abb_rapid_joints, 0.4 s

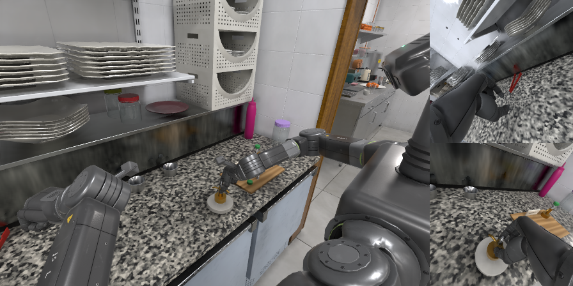R joints 76 29 -90 108 -149 93 -52, 514 -80 919, 26 23 -94, 75 -66 5, 6, tips 15 31 124, 16 60 126, 7 45 63, -10 43 56, -22 42 51. L joints 65 80 -51 116 42 -73 61, 499 451 1097, 31 15 -94, -85 -39 -34, 9, tips 15 -29 124, 15 -64 125, 6 -44 74, -10 -40 66, -21 -39 60. Torso joints 316. Base. Camera 26 468 1471, 63 -64 -43, -70 -71 4
T_ROB_R: MoveAbsJ [75.7,28.6,-90.5,108.2,-149.3,93.0,-52.2], vmax, fine, tool0;
T_ROB_R: g_MoveTo 6.3;
T_ROB_R: Set_thumb [15.2,31.0,124.2];
T_ROB_R: Set_index [16.1,59.7,126.0];
T_ROB_R: Set_middle [6.9,45.0,62.9];
T_ROB_R: Set_ring [-10.5,42.5,55.5];
T_ROB_R: Set_little [-22.1,42.1,50.6];
T_ROB_L: MoveAbsJ [64.7,79.8,-50.7,115.6,42.3,-73.4,60.6], vmax, fine, tool0;
T_ROB_L: g_MoveTo 9.3;
T_ROB_L: Set_thumb [14.9,-29.4,124.3];
T_ROB_L: Set_index [15.2,-63.6,125.0];
T_ROB_L: Set_middle [6.3,-43.9,74.2];
T_ROB_L: Set_ring [-9.6,-40.0,66.3];
T_ROB_L: Set_little [-21.4,-38.6,60.0];
Set_torso [315.5];
Set_base [0.0,0.0,0.0];

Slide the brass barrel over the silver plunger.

T_ROB_R: MoveAbsJ [75.2,28.9,-90.9,108.3,-150.1,92.6,-51.8], vmax, fine, tool0;
T_ROB_R: g_MoveTo 3.7;
T_ROB_R: Set_thumb [15.5,32.0,124.2];
T_ROB_R: Set_index [16.1,60.7,126.0];
T_ROB_R: Set_middle [6.8,45.0,62.9];
T_ROB_R: Set_ring [-10.7,42.8,55.2];
T_ROB_R: Set_little [-21.7,42.1,50.6];
T_ROB_L: g_MoveTo 9.7;
T_ROB_L: Set_thumb [15.3,-29.2,124.7];
T_ROB_L: Set_index [15.6,-64.3,125.6];
T_ROB_L: Set_middle [6.2,-43.7,74.6];
T_ROB_L: Set_ring [-9.7,-40.1,66.4];
T_ROB_L: Set_little [-21.3,-38.6,60.1];
